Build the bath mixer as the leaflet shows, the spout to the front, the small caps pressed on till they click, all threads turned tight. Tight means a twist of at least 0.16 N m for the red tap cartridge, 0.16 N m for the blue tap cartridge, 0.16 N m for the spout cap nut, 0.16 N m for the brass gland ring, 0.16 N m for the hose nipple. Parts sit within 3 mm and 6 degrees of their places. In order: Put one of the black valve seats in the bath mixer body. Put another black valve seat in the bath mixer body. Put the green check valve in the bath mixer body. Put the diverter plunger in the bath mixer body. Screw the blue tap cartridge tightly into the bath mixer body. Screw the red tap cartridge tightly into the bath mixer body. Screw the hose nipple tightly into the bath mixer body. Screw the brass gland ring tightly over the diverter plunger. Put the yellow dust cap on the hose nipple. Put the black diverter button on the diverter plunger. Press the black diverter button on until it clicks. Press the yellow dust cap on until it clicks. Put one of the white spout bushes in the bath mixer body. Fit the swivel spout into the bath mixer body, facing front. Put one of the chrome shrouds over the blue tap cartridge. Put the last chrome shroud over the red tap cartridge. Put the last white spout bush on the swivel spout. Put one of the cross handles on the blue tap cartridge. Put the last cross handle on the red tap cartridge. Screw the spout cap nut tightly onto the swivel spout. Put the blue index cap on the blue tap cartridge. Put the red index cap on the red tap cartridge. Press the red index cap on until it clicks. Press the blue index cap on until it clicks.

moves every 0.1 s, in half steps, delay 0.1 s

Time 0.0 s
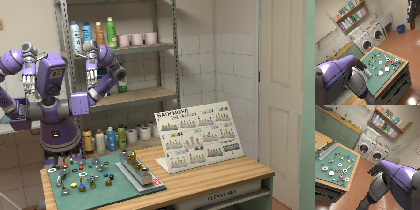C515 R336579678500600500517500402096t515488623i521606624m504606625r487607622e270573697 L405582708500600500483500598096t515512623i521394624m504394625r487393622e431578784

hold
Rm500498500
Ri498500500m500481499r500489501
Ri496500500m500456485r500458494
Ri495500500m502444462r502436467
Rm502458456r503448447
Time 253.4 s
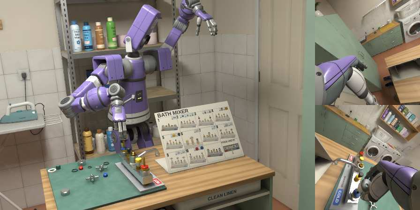C515 R451636641500600500510500401035t516522625i524573625m506571625r490543556e378607684 L567526748500600500435500576096t515512623i521394624m504394625r487393622e539513832

R498526501e494502506
R500530500t500511498m500495499e495504508
R501528502
R500518500
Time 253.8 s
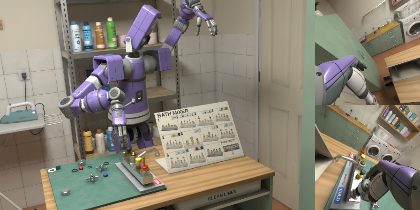C515 R451641641500600500511500401035t516522625i524573625m506571625r490543556e377608685 L567526748500600500435500576096t515512623i521394624m504394625r487393622e539513832

R500512500
hold
hold
hold
R500506500
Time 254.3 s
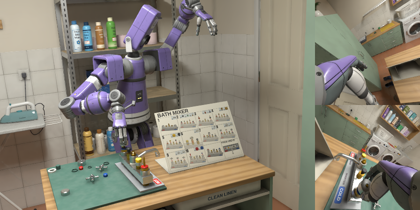C515 R451643641500600500511500401035t515522625i524573625m506571625r490543556e376609686 L567526748500600500435500576096t515512623i521394624m504394625r487393622e539513832

R500516500
R500528500
R500532500
R500526500
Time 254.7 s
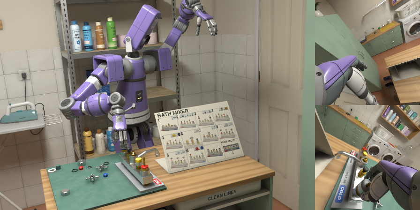C515 R451648641500600500510500401035t515522625i524573625m506571625r490543556e376610688 L567526748500600500435500576096t515512623i521394624m504394625r487393622e539513832

R501520502
R500512500
R500504500502500499500
R500500500
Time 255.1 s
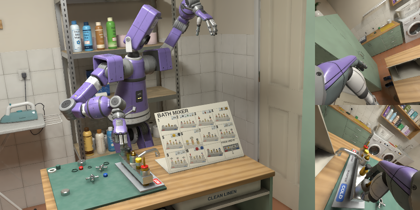C515 R451652641500600500510500401035t515522625i524573625m506572625r490543556e376612689 L567526748500600500435500576096t515512623i521394624m504394625r487393622e539513832

hold
hold
Rt500506499i499497499m500498499
Rt500501500i500499500m500499500
Rt500499500i500501500m500501500
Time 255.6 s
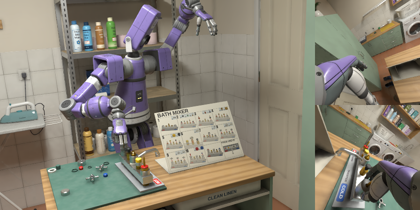C515 R451651641500600501510500401035t515522625i524573625m506572625r490543556e376612689 L567526748500600500435500576096t515512623i521394624m504394625r487393622e539513832

Rt500498500i500502500m500502500
R500496500498500501500t500498500i500502500m500503500
R500490500t500497500i500503500m500503500
R500482500t500494500i500505500m500505500r500498504
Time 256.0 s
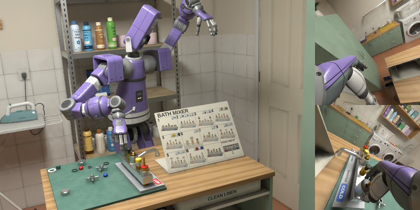C515 R451651641500600500510500401040t515520625i524575625m506574625r490543556e376612689 L567526748500600500435500576096t515512623i521394624m504394625r487393622e539513832

R500474500i500504500r500497506
R500466500m500503500r500497507
R500458500r500499506
R500458500r500500504
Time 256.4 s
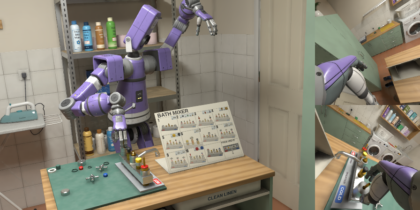C515 R451646641500600500510500401050t515514625i524579625m506579625r490540561e376610687 L567526748500600500435500576096t515512623i521394624m504394625r487393622e539513832

R500460500r500500503
R500470500
R500482500
R500490500t500501500
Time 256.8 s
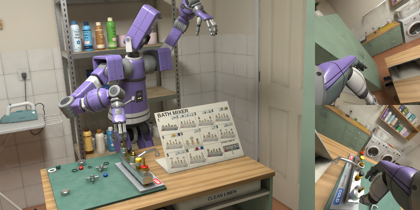C515 R451637641500600500510500401051t515514625i524579625m506579625r490540566e377608685 L567526748500600500435500576096t515512623i521394624m504394625r487393622e539513832

hold
hold
R500500500
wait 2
B496498500
B485493501
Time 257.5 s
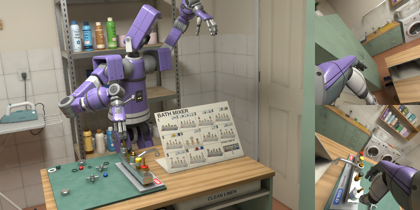C515 R451636641500600500510500401050t515514625i524579625m506579625r490540566e377607684 L567526748500600500435500576096t515512623i521394624m504394625r487393622e539513832

B471486501
B461482501
B458481501
B465484501
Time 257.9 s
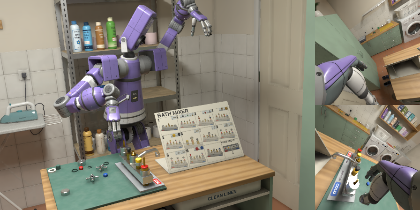C515 R441636646500600500511500401050t515514625i524579625m506579625r490540566e367607689 L557526753500600500435500576096t515512623i521394624m504394625r487393622e528513837

B481491501
hold
hold
hold
